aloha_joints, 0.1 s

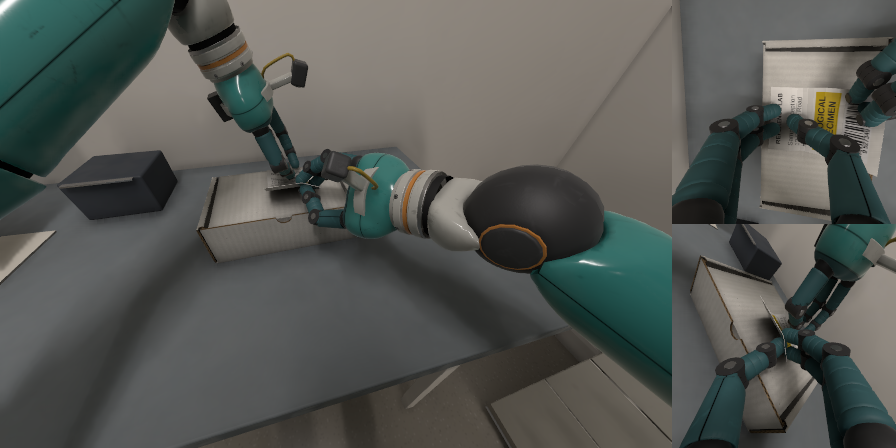R joints 8 19 -25 122 13 -37 45, 456 -48 855, 80 53 -30, 55 -44 71, 0, tips 0 -5 145, 12 5 146, -12 7 146. L joints 58 6 -19 80 33 -99 40, 535 -24 848, 15 -31 -94, -99 0 -16, 6, tips 0 12 145, 12 -11 147, -12 -12 146. Torso joints 468. Base. Head -14 42. Camera 188 -20 1025, 72 -18 -67, -24 -97 0
[1.006, 0.099, -0.340, 1.402, 0.574, -1.728, 0.700, 0.05, 0.000, 0.012, 0.145, 0.012, -0.011, 0.147, -0.012, -0.012, 0.146, 0.143, 0.328, -0.442, 2.131, 0.221, -0.643, 0.790, 0.00, 0.000, -0.005, 0.145, 0.012, 0.005, 0.146, -0.012, 0.007, 0.146, 0.468, 0.000, 0.000, 0.000, -0.243, 0.732]

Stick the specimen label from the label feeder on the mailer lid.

[1.002, 0.098, -0.343, 1.389, 0.570, -1.716, 0.696, 0.06, 0.000, 0.013, 0.146, 0.012, -0.011, 0.147, -0.012, -0.011, 0.146, 0.147, 0.329, -0.440, 2.137, 0.222, -0.648, 0.790, 0.00, 0.000, 0.004, 0.140, 0.012, -0.003, 0.141, -0.012, 0.003, 0.142, 0.467, 0.000, 0.000, 0.000, -0.242, 0.732]
